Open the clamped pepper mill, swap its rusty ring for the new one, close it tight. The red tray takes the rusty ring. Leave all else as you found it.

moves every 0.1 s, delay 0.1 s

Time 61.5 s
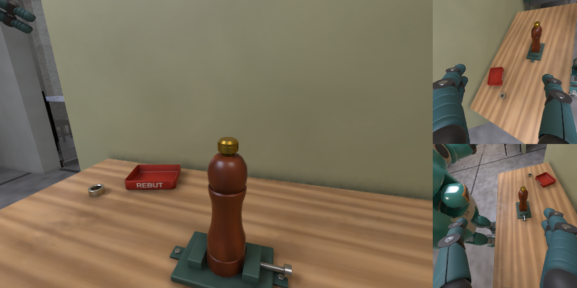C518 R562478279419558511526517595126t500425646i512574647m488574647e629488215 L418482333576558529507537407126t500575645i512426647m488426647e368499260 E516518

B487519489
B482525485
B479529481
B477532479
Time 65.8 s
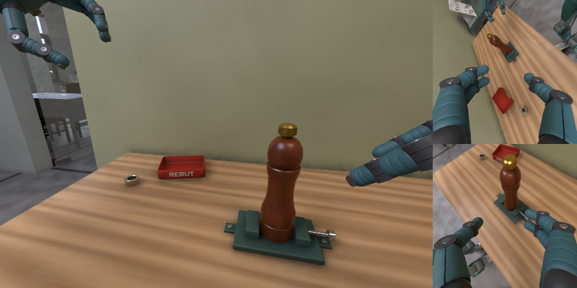C519 R544525299457572554582506558072t500453646i512542647m488542647e622502215 L451488335575565489440560447059t500541646i512465647m488465647e383496284 E520519

R486530515500512496500t500502500i500501500m500501500 L521505499507516503500t500492498i500509498m500509498e512491514
R489524511500510496500 L522505499508516503500t500496500i500501500m500501500e513490514
R493516508500507497500 L523504498508516502500t500495500e514490513
R497509504 L522504498508516502500e517494514
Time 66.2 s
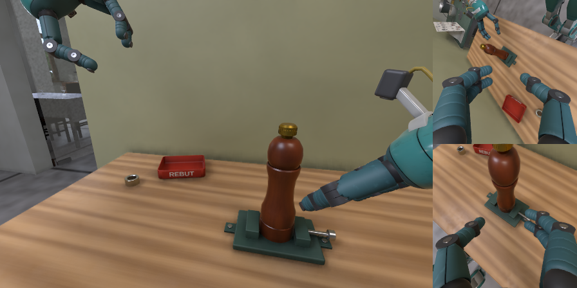C519 R538537305470574560590501544070t500456646i512543647m488543647e613512224 L461491334569570480428563470048t500535645i512470646m488470646e388491290 E520519

R499504501 L522505498508516503500e518494515
L522505498508516503500t500499500e516490513
L522504498508516502500e515487512
L522505498508516502500e517488512
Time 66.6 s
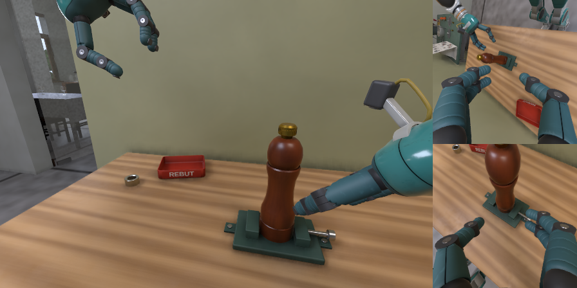C519 R538539305471574560591500543071t500455646i512543647m488543647e611514225 L470493333560575473421561496049t500534645i512468647m488468647e395488296 E520519

L521506498508516503500e520492512
L522504498508516503500e520491512
L522505498508516502500e519489511
L522506498508516503500e519488510
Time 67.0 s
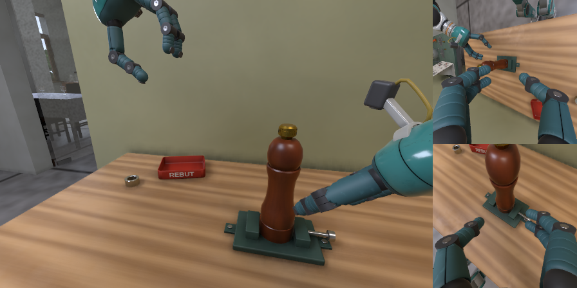C519 R538539305471575560590500543071t500455646i512543647m488543647e611514225 L479495332550581468421557523048t500533645i512468647m488468647e403483302 E520519

L522503498508516503500e520486510
L522505498508517503500e522490509
L522505498508517502500e522490508
L522504498508516502500e521488507
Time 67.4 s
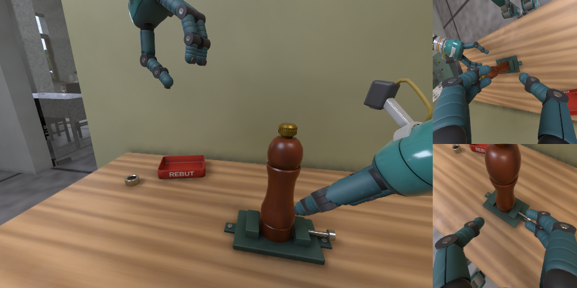C519 R538539305471575560590500543071t500455646i512543647m488543647e611514225 L488497331538587468428550548048t500533645i512468647m488468647e412478306 E520519

L523505497508516502500e523490507
L523505497508516503500e523490506
L522504498508516503500e523488504
L521505498508516502500e523491504
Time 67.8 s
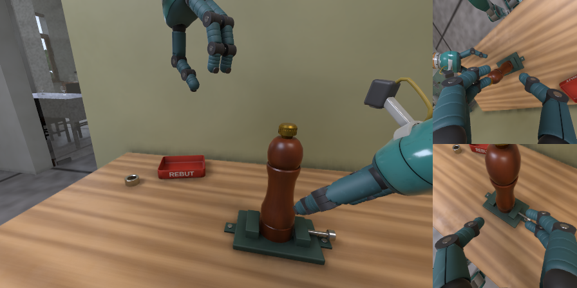C519 R538539305471574560590500543071t500455646i512543647m488543647e611514225 L498500330527592470440540570048t500533645i512468647m488468647e422473309 E520519

L521505497508516502500
L522506497508516503500
L522504497509516503500e524490501
L522505497509517502500e522486500
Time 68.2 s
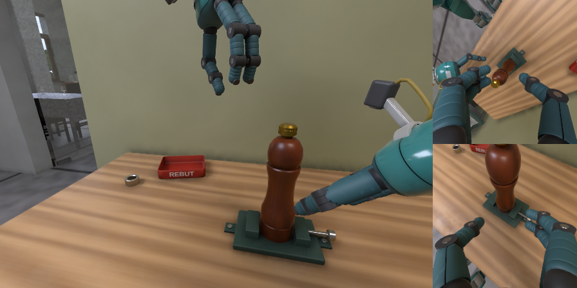C519 R538539305471575560590500543071t500455646i512543647m488543647e611514225 L507502329516596476458528586048t500533645i512468647m488468647e433471310 E520519

L521505497508516502500e522489500
L522506497508516503500
L522505497508516503500
L522504497508516502500
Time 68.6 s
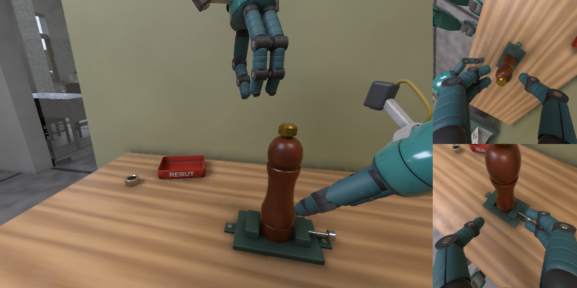C519 R538539305471575560590500543071t500455646i512543647m488543647e611514225 L516504328507599485480516597048t500533645i512468647m488468647e443467310 E520519

L521505497508516502500
L520505498507515502500
L518504498506513502500
L514504498505510502500
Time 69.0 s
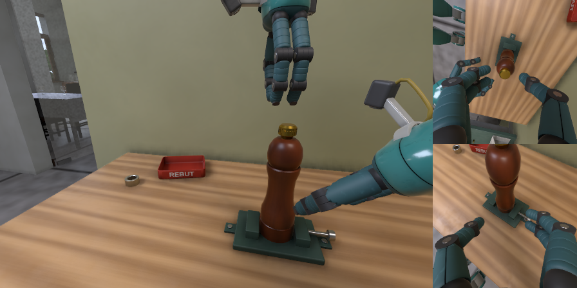C519 R538539305471574560590500543071t500455646i512543647m488543647e611514225 L525506327502600495503505600048t500533645i512468647m488468647e453465309 E520519

L510502498504507501500
L505501499502504500500
hold
hold
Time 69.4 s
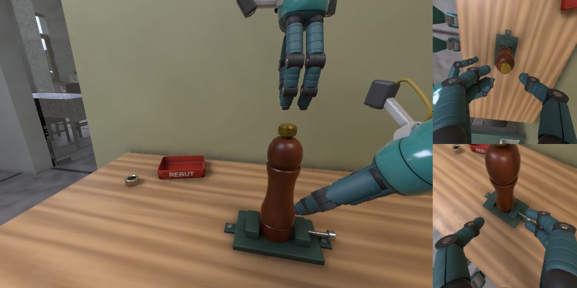C519 R538539305471574560590500543071t500455646i512543647m488543647e611514225 L529507327500600500512500599048t500533645i512468647m488468647e458465308 E520519

hold
L500502500500502500500t500496500i500505500m500505500
L500504500500504500500t500495500i500506500m500506500
L501508500500508500500t500495500
L502511501500511500500i500503499m500503499
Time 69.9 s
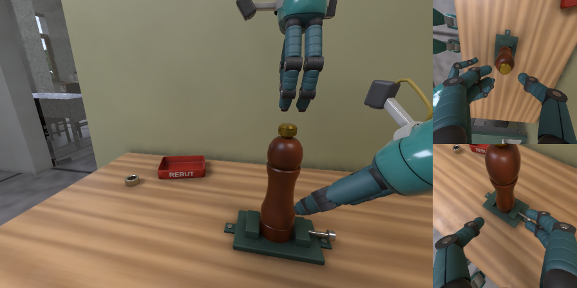C519 R538539305471574560590500543071t500455646i512543647m488543647e611514225 L529508327500600500515500599042t500531645i512471647m488471647e458466308 E520519

L502513501500513500500t500491498i500507498m500507498
L501513500500514500500t500499500i500501500m500501500
L501514500500513500500
L500514500500511500500i500497501m500497501
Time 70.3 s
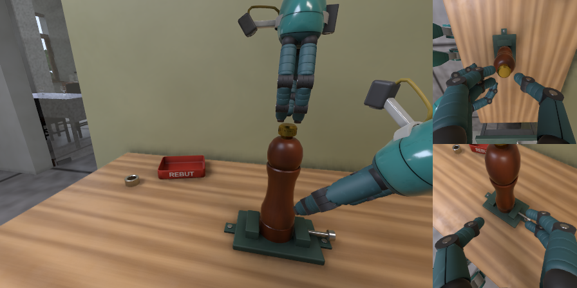C519 R538539305471574560590500543071t500455646i512543647m488543647e611514225 L529513327500600500533500595030t500524645i512477646m488477646e458468308 E520519

L500511500500508500500
L500507500501505500500
L500504500
L500502500500501500500
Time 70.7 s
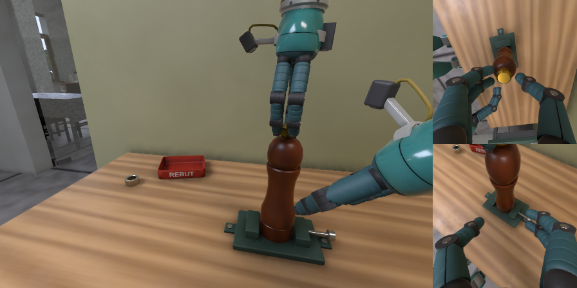C519 R538539305471574560590500543071t500455646i512543647m488543647e611514225 L529518327500600500544500590036t500527645i512474647m488474647e458471308 E520519

L500500500
hold
Lt500496500i500504500m500504500
Lt500495500i500505500m500505500
Li500505500m500505500
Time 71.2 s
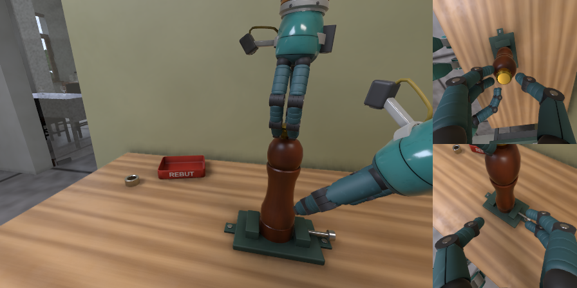C519 R538539305471574560590500543071t500455646i512543647m488543647e611514225 L529518327500600500545500589035t500526645i512475647m488475647e458471308 E520519

Lt500495500i500505500m500505500
Lt500495500i500505500m500505500
Li500505500m500505500
Lt500501500i500505500m500505500
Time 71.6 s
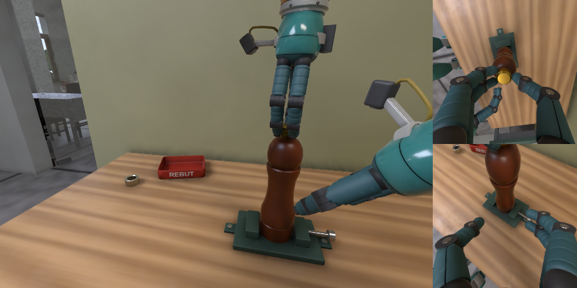C519 R538539305471574560590500543071t500455646i512543647m488543647e611514225 L529518327500600500545500589022t500520645i512481647m488481647e458471308 E520519

Lt500495498i500504498m500505498
Lt500482492i500513494m500514494
Lt500470485i500521490m500522490
L500500500500496500500t500468482i500524489m500524488
L500499500500478500500t500469483m500524489e499497500
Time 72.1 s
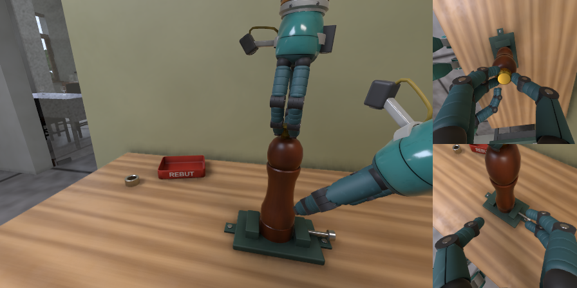C519 R538539305471574560590500543071t500455646i512543647m488543647e611514225 L529519327500600500545500589017t500518645i512484646m488484646e458471308 E520519

L499499500500459500500
L499499500501449500500
L499499500501447500500m500525489
L499499500500447500500
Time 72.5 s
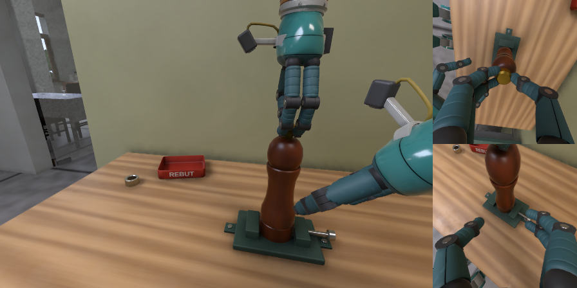C519 R538539305471574560590500543071t500455646i512543647m488543647e611514225 L529519327500600500496500600016t500517644i512484646m488484646e458471308 E520519

L499499499500447500500e499498500
L499499499500447500500
L499499499500446500500
L500499499500447501500
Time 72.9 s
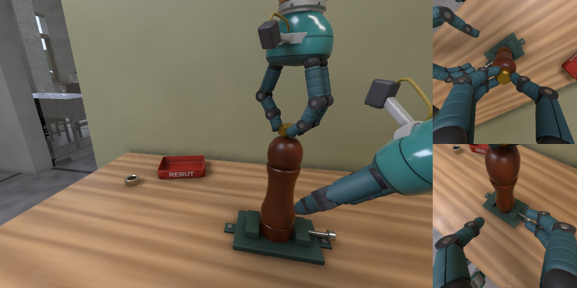C519 R538539305471574560590500543071t500455646i512543647m488543647e611514225 L529519327500600500427500568016t500517644i512484646m488484646e457471308 E520519

L500499499501447501500
L500499499501446500500e499498500
L500499499500447500500
L500499499500447500500
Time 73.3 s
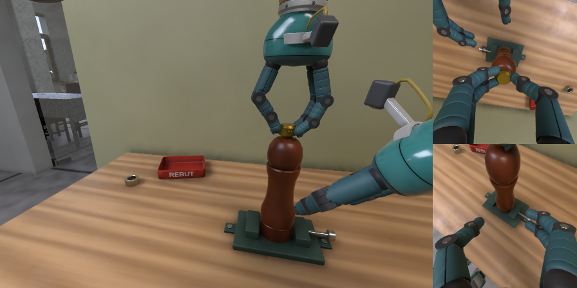C519 R538539305471574560590500543071t500455646i512543647m488543647e611514225 L529519326500600500400500496016t500517644i512484646m488483646e457472308 E520519

L500499499500447501500
L500499500500447501500
L500499500500447500500e500498500
L500499500501447500500
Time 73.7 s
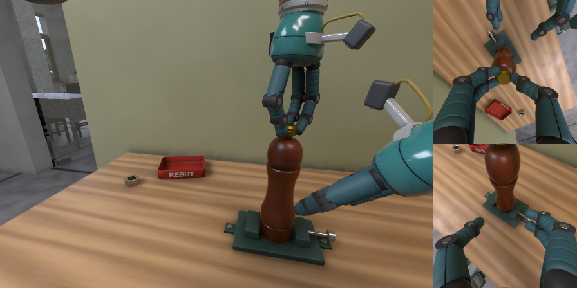C519 R538539305471574560590500543071t500455646i512543647m488543647e611514225 L529519326500600499432499427016t500517644i512484646m488484646e458473308 E520519

L500499500500447501500
L500499500500447501500
L500499500500447500500
L500499500501446500500e500499501
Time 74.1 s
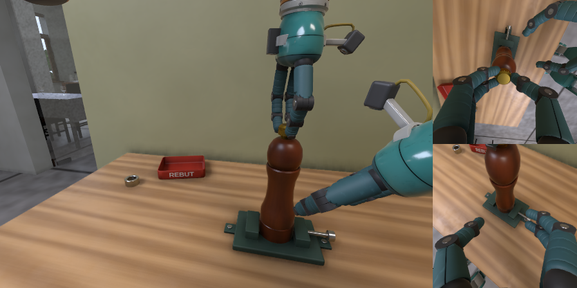C519 R538539305471574560590500543071t500455646i512543647m488543647e611514225 L529519326500600500504500400016t500517644i512484646m488484646e458473308 E520519

L500499500500447501500
L500499500500447500500
L500499500500447500500
L500499500500447500500e501499500
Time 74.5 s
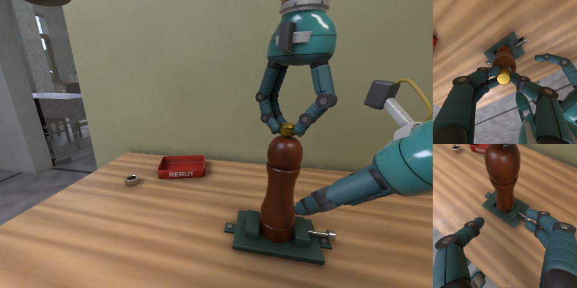C519 R538539305471574560590500543071t500455646i512543647m488543647e611514225 L530518326500600500574500432016t500517644i512484646m488484646e458473308 E520519

L500499500500451501500
L499499500500469500500
L499499500500488500500
hold
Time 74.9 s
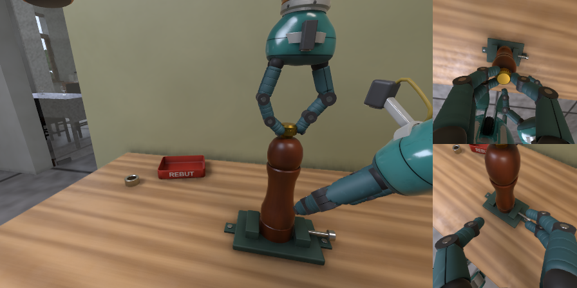C519 R538539305471574560590500543071t500455646i512543647m488543647e611514225 L530518326500600500600500491016t500517644i512484646m488484646e458473308 E520519

hold
Lt500477489i500518493m500519492
Lt500492497i500506498m500507498
Lt500501500i500499500m500499500
L500499499t500502500i500498500m500498500
Lt500502500i500497500m500497500
Lt500503500i500496500m500496500
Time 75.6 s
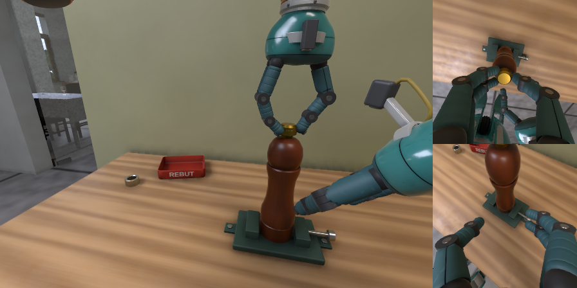C519 R538539305471574560590500543071t500455646i512543647m488543647e611514225 L530518327500600500600500493021t500520645i512483646m488482647e458473308 E520519

Lt500505500i500494500m500495500
L500500500
hold
hold
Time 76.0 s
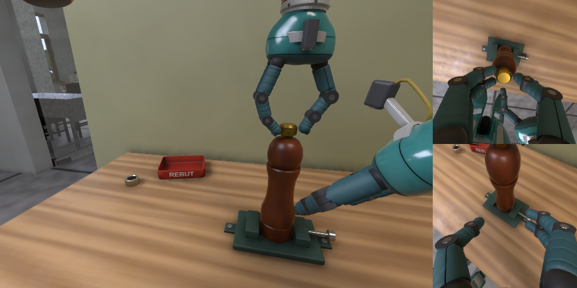C519 R538539305471574560590500543071t500455646i512543647m488543647e611514225 L530518326500600500600500493030t500524645i512477646m488477647e458473308 E520519

L500500500500504500500
L500500500500522500500
L500500500500541500500
L499500499500550500500
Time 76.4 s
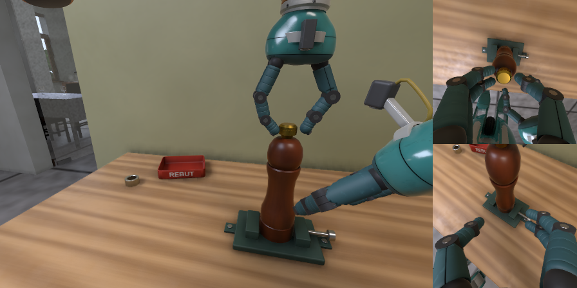C519 R538539305471574560590500543071t500455646i512543647m488543647e611514225 L530518326500600500598500479032t500525645i512476646m488476647e458473308 E520519

L499500499500553500500e498496500
L499500499499553499500
L500499500499553499500
L500500500500552500500
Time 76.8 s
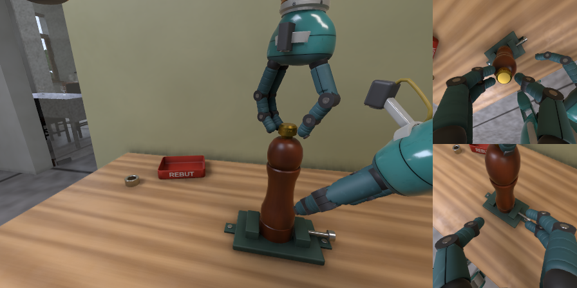C519 R538539305471574560590500543071t500455646i512543647m488543647e611514225 L529518326500600500557500418032t500525645i512476646m488476647e458473308 E520519

L500500500500552500500
L499500500500552500500
L499500500499553500500e498497501
L499500500499553500500
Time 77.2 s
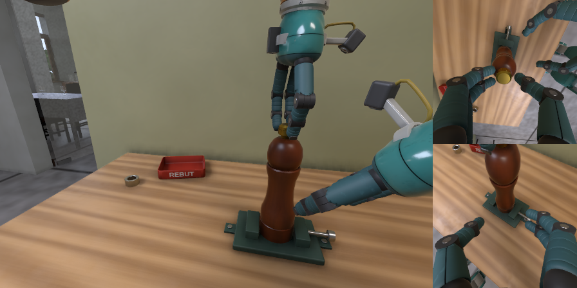C519 R538539305471574560590500543071t500455646i512543647m488543647e611514225 L529518326500600500483500401032t500525645i512476646m488476647e458473308 E520519

L499500500500552499500
L499499501500553499500
L499500501500553500500
L500500501500552500500e501496499
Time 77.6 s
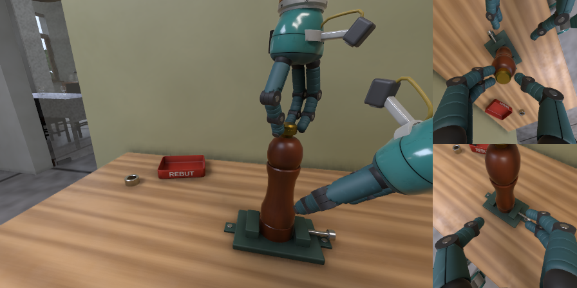C519 R538538305471574560590500543071t500455646i512543647m488543647e611514225 L529518326500600500419500442032t500525645i512476646m488476647e457472309 E520519

L501500501500552500500
L500499501500552500500
L500501500499552500500
L500500501499553500500
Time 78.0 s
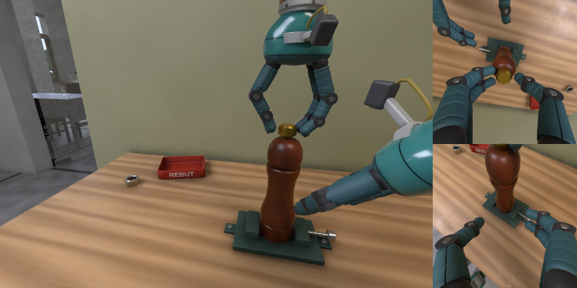C519 R538539305471574560590500543071t500455646i512543647m488543647e611514225 L529519327500600500401500516032t500525645i512476646m488476647e457471308 E520519

L501500501500553500500
L501500501500552500500
L501500500500552500500e500496500
L501500500499553500500
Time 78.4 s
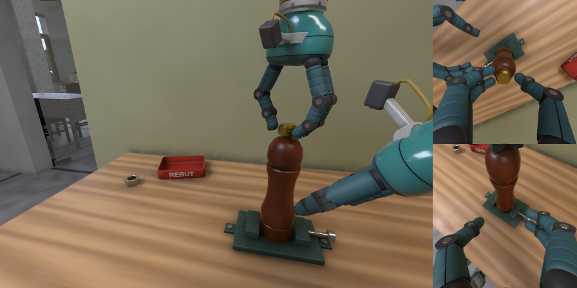C519 R538539305471574560590500543071t500455646i512543647m488543647e611514225 L529518327500600500440499580032t500525645i512476646m488476647e458472308 E520519

L501499500499553500500
L500500500499553499500
L500500500500553499500
L501500500500553500500
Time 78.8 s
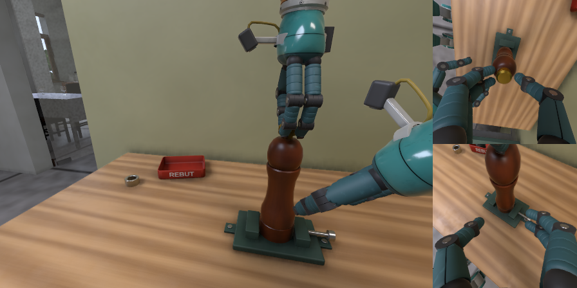C519 R538539305471574560590500543071t500455646i512543647m488543647e611514225 L529518327500600500514500599032t500525645i512476646m488476647e458471308 E520519

L501500499500553500500e501497500
L501500499500552500500
L500500500500548500500
L500500500500531500500
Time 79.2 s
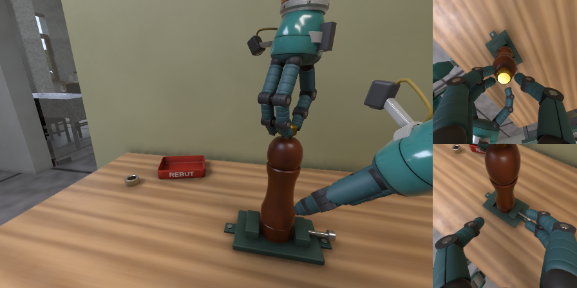C519 R538539305471574560590500543071t500455646i512543647m488543647e611514225 L530518327500600500580500560032t500525645i512476646m488476647e458470308 E520519

hold
hold
hold
Lt500496501i500504501m500505500
hold
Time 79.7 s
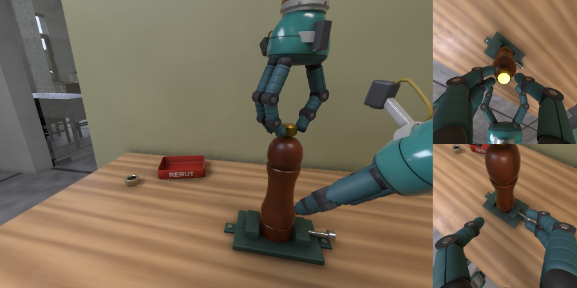C519 R538539305471574560590500543071t500455646i512543647m488543647e611514225 L530518327500600501593500536032t500525645i512476646m488476647e458471308 E520519

Lt500496500i500505500m500505500
Lt500495500i500506500m500506500
Lt500494500i500506500m500505500
Li500506500m500501500
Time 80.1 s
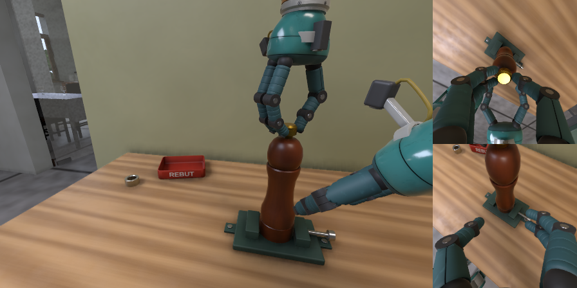C519 R538539305471574560590500543071t500455646i512543647m488543647e611514225 L530518327500600501593500536021t500520646i512482647m488482647e458471308 E520519

Lt500495498i500504498m500505498
Lt500486493i500511495m500512495
Lt500478489i500517492m500519492
Lt500482492i500514494m500515494
L500499500500488500500i500513495m500514495
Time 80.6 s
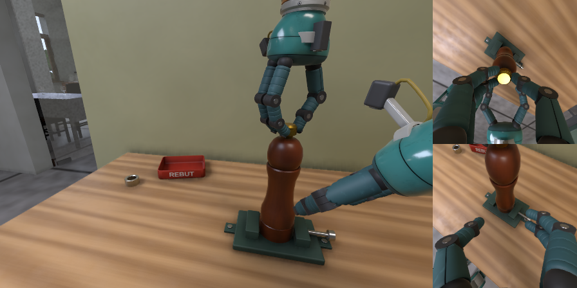C519 R538539305471574560590500543071t500455646i512543647m488543647e611514225 L530518327500600501593500537017t500518645i512484646m488483646e458471308 E520519

L500499500500466500500
L499499501500450500500e499498500
L499499500500444500500
L499499500500444500500t500482492i500514495m500515494
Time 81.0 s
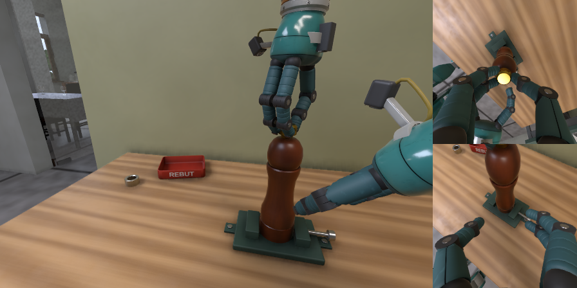C519 R538539305471574560590500543071t500455646i512543647m488543647e611514225 L529518327500600500569500572017t500518645i512484646m488484646e458471308 E520519

L499499500500444500500t500480491i500516494m500517494
L499499500501443500500t500477489i500518493m500519492e500498500
L499499500501444501500t500476488i500519492
L499499500500444500500m500519492
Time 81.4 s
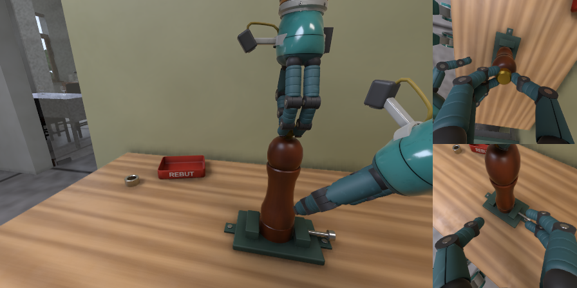C519 R538539305471574560590500543071t500455646i512543647m488543647e611514225 L529518327500600500493500600017t500518645i512484646m488484646e458471308 E520519

L499499500500444500500
L499499499500444500500e499499501
L499499499500444500500
L499499499500444501500
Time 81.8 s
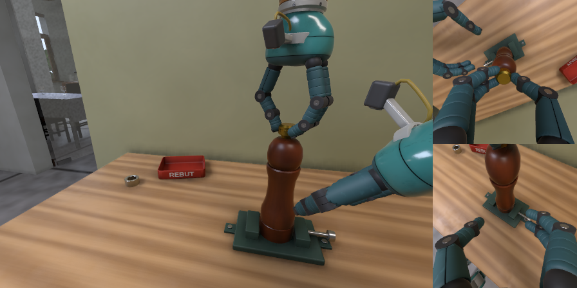C519 R538539305471574560590500543071t500455646i512543647m488543647e611514225 L529519327500600500422500562016t500517645i512484646m488484646e457471308 E520519

L500499499500443501500
L500499499501443501500
L500499499501444500500e499498500
L500499499501444500500
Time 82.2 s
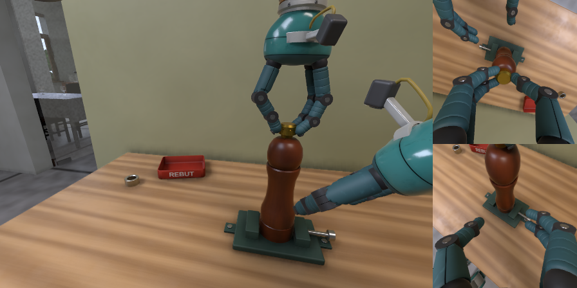C519 R538539305471574560590500543071t500455646i512543647m488543647e611514225 L529518326500600500401499484016t500517645i512484646m488484646e458472308 E520519

L500499499500444500500
L500499499500444500500
L500499499500443500500
L501499499500443501500e501498500
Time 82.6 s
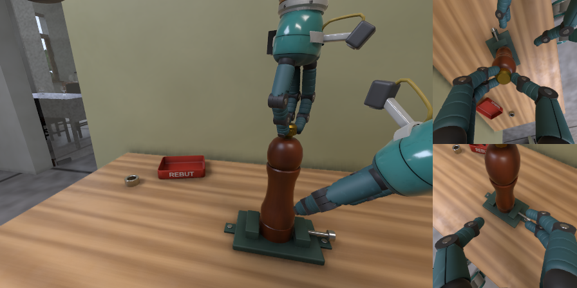C519 R538539305471574560590500543071t500455646i512543647m488543647e611514225 L529518326500600500445500416016t500517645i512484646m488484646e457472308 E520519

L501499500500444501500
L501499500500444500500
L500499500501444500500
L500499500500444500500
